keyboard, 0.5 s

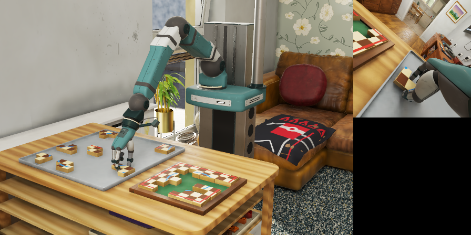R -188 587 1450, 4 100 -3, -61 0 -79, 21, tips 15 22 125, 15 72 125, 6 43 74. Base. Camera 610, 0 27 96, 100 0 0

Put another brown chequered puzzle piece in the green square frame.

> x21 thumb 0 7 0 index 0 -9 1
